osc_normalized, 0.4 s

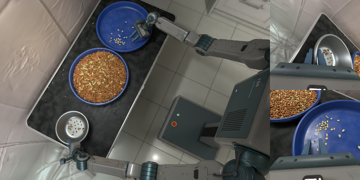R 765 -300 52, 44 54 -72, 77 -63 0, 24. L 801 499 58, 75 -10 -66, 30 -83 47, 16. Camera 466 268 1237, 10 -20 -97, -90 -44 0

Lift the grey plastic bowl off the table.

[0.001, 0.001, 0.000, 0.000, 0.000, 0.000, 0.56, 0.000, -0.002, 0.004, 0.000, 0.000, 0.000, 1.00]
